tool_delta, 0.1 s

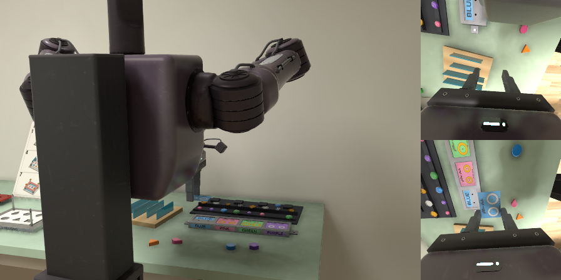R -54 380 1217, -1 100 0, -28 0 -96, 46. L -177 378 1259, 1 100 0, -28 0 -96, 52. Base. Camera 497, 0 18 98, 100 1 0

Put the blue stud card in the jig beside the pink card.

R499482516500496500497 L500500500 B500500500
